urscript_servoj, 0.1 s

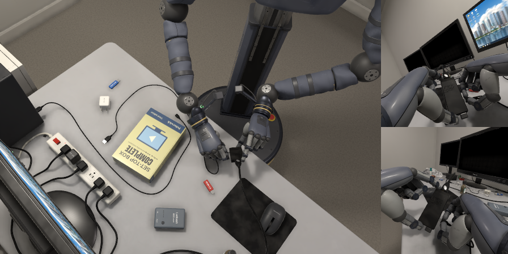R joints -8 23 -25 82 109 -21 -63, 428 -99 41, 16 64 -75, 91 21 37, 1, tips 18 34 107, 19 54 109, 6 45 63, -11 43 56, -22 42 51. L joints 16 13 -87 78 -73 -66 127, 423 -58 77, 67 -30 -69, -73 -6 -68, 61, tips 15 4 124, 14 -97 125, 7 -45 63, -10 -43 56, -22 -42 51. Torso joints 829. Base. Camera 880 -230 1028, -48 0 -88, -14 99 7
servoj([-0.1324, 0.4090, -0.4289, 1.4357, 1.9044, -0.3658, -1.0915]) # right
rq_move(253) # right
set_thumb([0.018, 0.034, 0.107]) # right
set_index([0.019, 0.054, 0.109]) # right
set_middle([0.006, 0.045, 0.063]) # right
set_ring([-0.011, 0.043, 0.056]) # right
set_little([-0.022, 0.042, 0.051]) # right
servoj([0.2789, 0.2255, -1.5123, 1.3537, -1.2800, -1.1561, 2.2158]) # left
rq_move(94) # left
set_thumb([0.015, 0.004, 0.124]) # left
set_index([0.014, -0.097, 0.125]) # left
set_middle([0.007, -0.045, 0.063]) # left
set_ring([-0.010, -0.043, 0.056]) # left
set_little([-0.022, -0.042, 0.051]) # left
set_torso([0.829])
set_base([0.000, 0.000, 0.0000])

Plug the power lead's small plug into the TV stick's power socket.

servoj([-0.1016, 0.4504, -0.4922, 1.4438, 1.8688, -0.3270, -0.9810]) # right
rq_move(254) # right
set_thumb([0.019, 0.041, 0.104]) # right
set_index([0.020, 0.048, 0.105]) # right
set_ring([-0.011, 0.044, 0.055]) # right
set_little([-0.021, 0.042, 0.052]) # right
servoj([0.2623, 0.1922, -1.4971, 1.3457, -1.2629, -1.1997, 2.1378]) # left
rq_move(133) # left
set_thumb([0.017, -0.029, 0.124]) # left
set_index([0.017, -0.065, 0.125]) # left
set_base([0.000, 0.000, -0.0001])
